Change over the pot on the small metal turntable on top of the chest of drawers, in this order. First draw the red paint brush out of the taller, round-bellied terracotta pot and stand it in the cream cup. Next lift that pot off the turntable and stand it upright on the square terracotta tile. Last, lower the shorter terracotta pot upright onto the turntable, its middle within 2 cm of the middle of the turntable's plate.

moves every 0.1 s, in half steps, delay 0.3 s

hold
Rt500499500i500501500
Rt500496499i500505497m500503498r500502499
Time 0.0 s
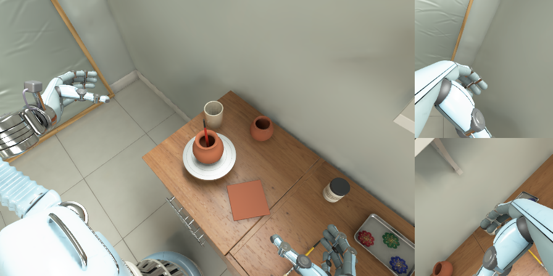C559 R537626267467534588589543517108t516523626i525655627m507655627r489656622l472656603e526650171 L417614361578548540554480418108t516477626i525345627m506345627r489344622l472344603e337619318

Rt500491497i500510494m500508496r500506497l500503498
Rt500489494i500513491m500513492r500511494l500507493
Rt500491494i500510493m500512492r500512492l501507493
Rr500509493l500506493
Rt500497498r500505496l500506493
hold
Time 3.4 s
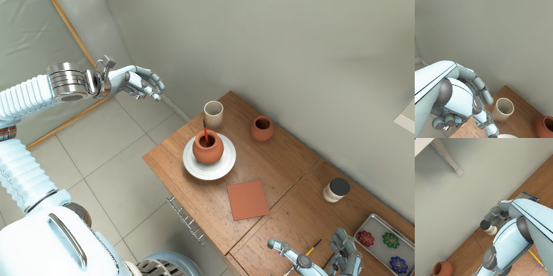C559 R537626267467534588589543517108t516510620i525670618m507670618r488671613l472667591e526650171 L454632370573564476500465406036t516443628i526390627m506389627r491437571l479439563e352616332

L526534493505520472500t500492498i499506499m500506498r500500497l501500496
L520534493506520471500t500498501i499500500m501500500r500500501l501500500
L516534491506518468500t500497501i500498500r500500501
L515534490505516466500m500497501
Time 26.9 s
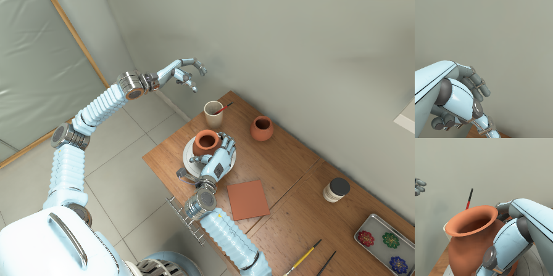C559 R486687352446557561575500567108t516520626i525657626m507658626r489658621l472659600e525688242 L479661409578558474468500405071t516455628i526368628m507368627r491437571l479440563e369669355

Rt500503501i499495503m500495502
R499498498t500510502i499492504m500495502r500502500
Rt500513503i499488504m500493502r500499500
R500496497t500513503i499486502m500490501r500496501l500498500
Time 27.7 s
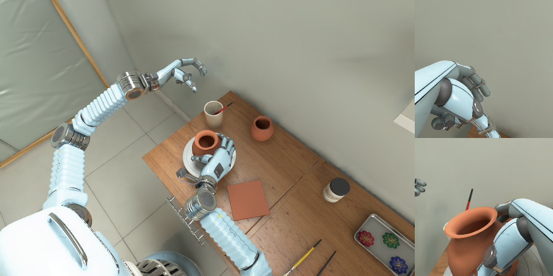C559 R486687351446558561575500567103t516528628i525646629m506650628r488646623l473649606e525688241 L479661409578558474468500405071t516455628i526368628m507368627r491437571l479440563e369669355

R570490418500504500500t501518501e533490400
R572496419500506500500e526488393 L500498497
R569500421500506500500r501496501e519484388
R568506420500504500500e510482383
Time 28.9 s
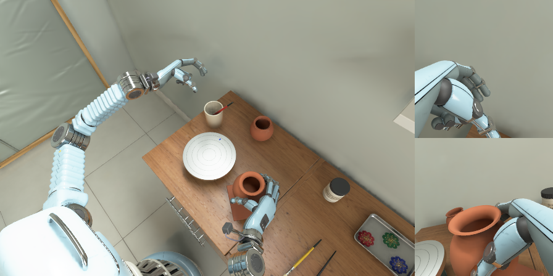C559 R519694314451557566580500560108t516526626i525650627m506654626r489650622l473642606e530682190 L479661409578558474468500405071t516455628i526368628m507368627r491437571l479440563e369669355

hold
hold
Rr501496501
hold
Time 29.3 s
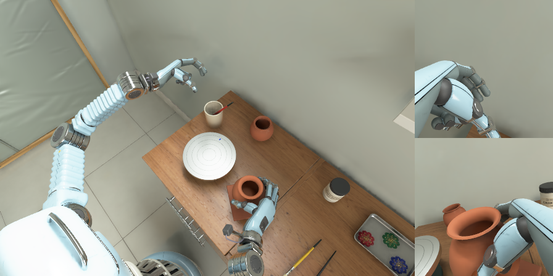C559 R519697314451557566580500559104t515528628i525646628m506650627r488647623l473642606e529685189 L479661409578558474468500405071t516455628i526368628m507368627r491437571l479440563e369669355

R500498497
Rr500495501
hold
hold
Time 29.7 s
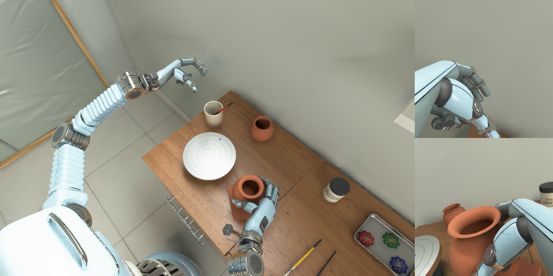C559 R519697314451557566580500559099t516532628i525645628m506650627r489647622l473642606e529685189 L479661409578558474468500405071t516455628i526368628m507368627r491437571l479440563e369669355

R500516500i498480503r500496501
R501534502500498500500
R501534502
R500522500i498480502r501495501
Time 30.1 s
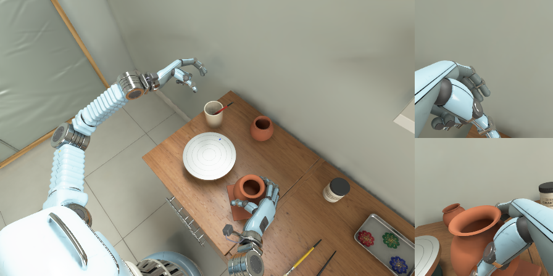C559 R519697314451557566581500559108t516526626i525649627m506654626r488650622l473642606e529685189 L479661409578558474468500405071t516455628i526368628m507368627r491437571l479440563e369669355

R499510498
Rt501518501i498484502
Rt500521502r500496501
hold
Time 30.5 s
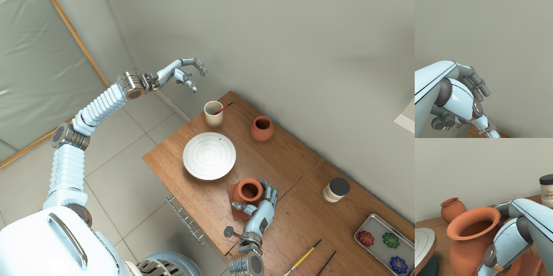C559 R519703315451557566580500560103t516528628i525645628m506650627r488647622l473642606e527690188 L479661409578558474468500405071t516455628i526368628m507368627r491437571l479440563e369669355

Rt499518501i498477503
R499502498500500500500i498479503m501483502r501495501
Rt499516501i498482503
hold
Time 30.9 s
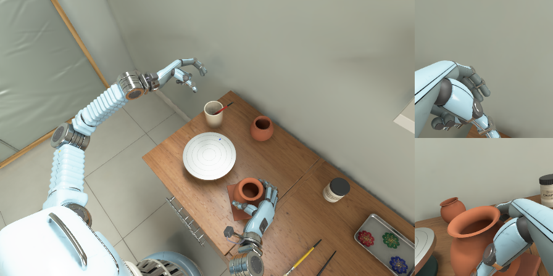C559 R519703315451557565580500560099t517532628i525645628m506650627r488648622l473642606e527690188 L479661409578558474468500405071t516455628i526368628m507368627r491437571l479440563e369669355

R500504500t499514503i499487502m501489501r500496501
Rt500505503i500494501m500494501r500496501
Rt500501500i500497501m500498501r500498501l500502500
Rt500496498i500501501m500501501r500502501l500504500
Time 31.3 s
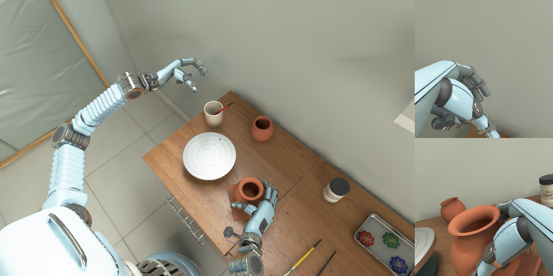C559 R519704314451557565580500560108t517525626i525649627m506653626r489650622l473642606e527690188 L479661409578558474468500405071t516455628i526368628m507368627r491437571l479440563e369669355

Rt499492497i499507500m500506499r500507500l500508500
Rt499486495i499519494m500515494r500516495l500519490
Rt499488495i499516494m500511495
Ri500510495
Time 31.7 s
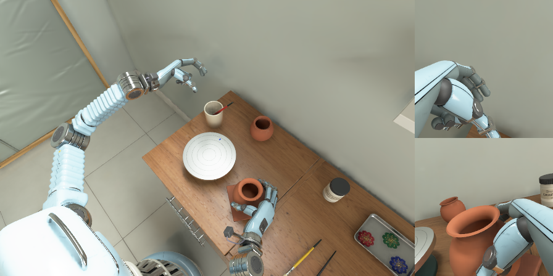C559 R519704314451558565580500560107t517526627i525648628m506652627r489650623l472645606e527690188 L479661409578558474468500405071t516455628i526368628m507368627r491437571l479440563e369669355

Rt499491495i500502498r500503498l500502498
hold
Rm501500500
hold
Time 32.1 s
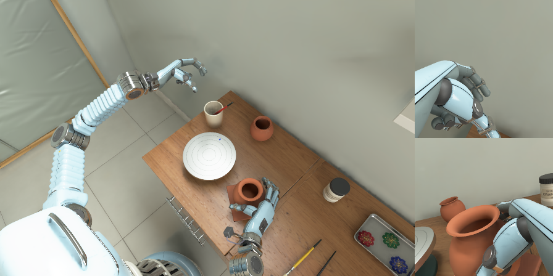C559 R519704314451557565580500560108t516513622i525665622m506664622r488665617l472663596e527690188 L479661409578558474468500405071t516455628i526368628m507368627r491437571l479440563e369669355

hold
hold
Rt500501500
hold
R501500502
hold
hold
Rt500500501
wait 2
R509486486
